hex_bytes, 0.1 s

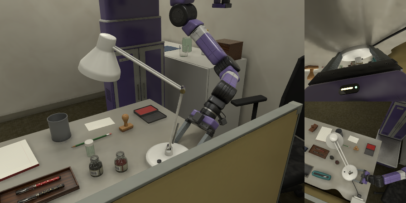R 106 531 748, -62 68 -40, 52 -2 -85, 102. Camera 553, -1 41 91, 100 3 0

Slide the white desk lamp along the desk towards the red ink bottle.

81981B7DC800800800000
